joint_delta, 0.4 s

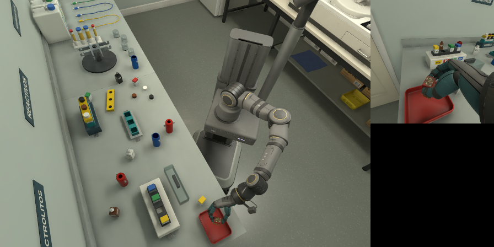R joints 113 -75 98 82 38 42 103, 642 82 96, 65 5 -76, 9 -100 1, 25, tips 13 20 104, 17 57 105, 4 58 105. Torso joints 515. Base. Camera 849 -17 1041, -53 -15 -84, -33 94 4

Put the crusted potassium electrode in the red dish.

R502500526504480481523485t501515496i500491498m500495499 T501 B500500500
